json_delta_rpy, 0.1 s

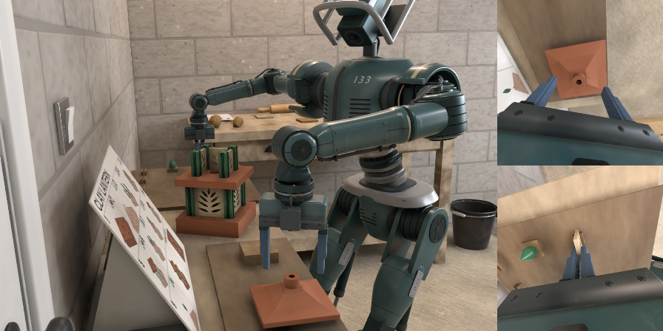R 237 -634 62, 2 -1 -100, -91 42 -2, 5. L 589 351 104, 1 0 -100, -68 73 -1, 84. Base. Camera 1089 965 479, -54 -81 -24, -83 56 -3

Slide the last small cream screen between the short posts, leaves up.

{"right": {"position": {"x": 0.4, "y": 0.6, "z": 8.2}, "grip": 0.03}}
